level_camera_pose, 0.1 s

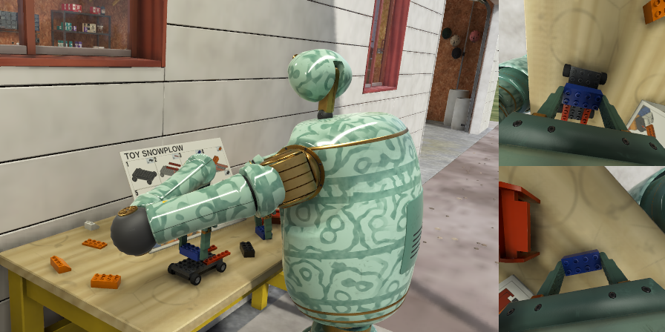R 89 573 1417, 15 99 7, 39 1 -92, 63. L -105 518 1118, -1 100 0, -80 -1 61, 63. Base. Camera 590, 2 25 97, 100 -8 0
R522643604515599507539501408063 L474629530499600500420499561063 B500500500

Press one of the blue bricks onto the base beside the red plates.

R522643604515599507539501408050 L474632530499600500420499560050
